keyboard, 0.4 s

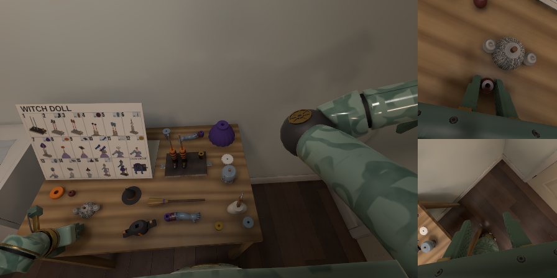R 458 306 257, 16 94 29, 89 -1 -46, 52. L -442 664 140, -10 90 43, 97 -1 24, 24. Base. Head -3 52. Camera 680, 0 79 61, 100 0 0

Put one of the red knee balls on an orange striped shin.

L> d47 r56 w38 e3 x10
